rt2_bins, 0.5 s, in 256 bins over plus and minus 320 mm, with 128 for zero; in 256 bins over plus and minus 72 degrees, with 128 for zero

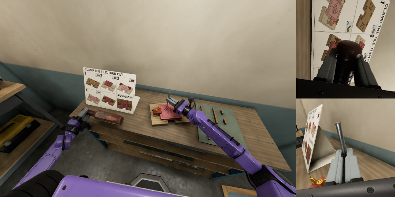R 603 -64 148, 60 80 1, 80 -60 0, 7. L 455 464 106, 100 -8 0, 0 -1 100, 34. Base. Camera 129 12 649, 67 9 -73, 14 -99 0

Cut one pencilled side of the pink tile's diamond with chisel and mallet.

0 128 128 128 128 128 128 254 129 128 110 129 137 128 255 128 128 128
